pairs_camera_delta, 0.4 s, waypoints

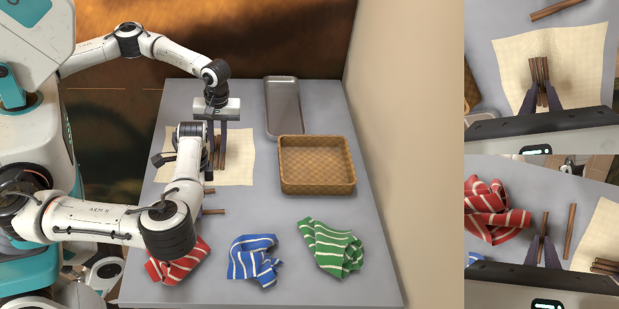R -91 146 1190, 0 73 68, -5 -68 73, 14. L -43 -24 1354, -1 73 68, -100 -3 2, 21. Base. Camera 938, 0 -73 -68

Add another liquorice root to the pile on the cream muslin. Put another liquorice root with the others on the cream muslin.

R: grip=-3 | L: position x=+0 y=-9 z=-7
